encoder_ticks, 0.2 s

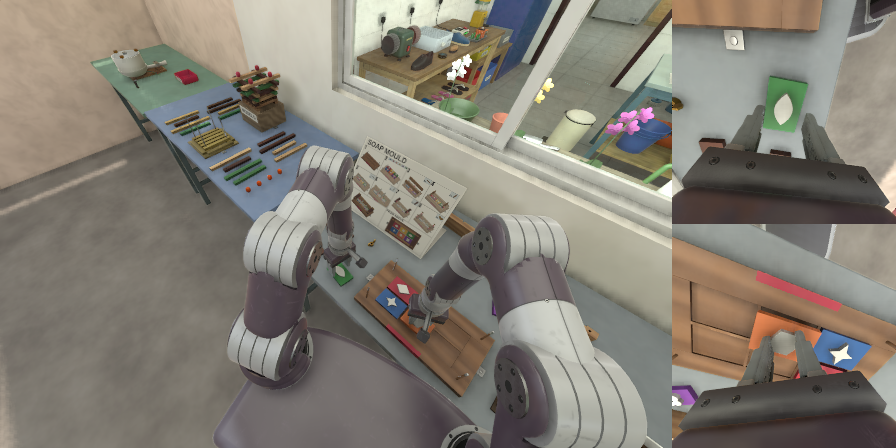R joints -24 35 34 105 -2 5 12, 349 -61 53, 0 0 -100, -23 97 0, 32. L joints 7 36 38 95 -1 11 58, 401 234 43, 0 0 -100, -90 43 0, 54. Torso joints 823. Base. Camera 9 37 835, 55 29 -78, 47 -88 0
1775,2444,2440,3243,2031,2110,2187,32,2133,2462,2478,3129,2036,2168,2710,54,823,0,0,2048

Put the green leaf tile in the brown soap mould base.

1775,2450,2441,3238,2030,2107,2188,22,2133,2482,2481,3115,2051,2158,2695,54,823,0,0,2048
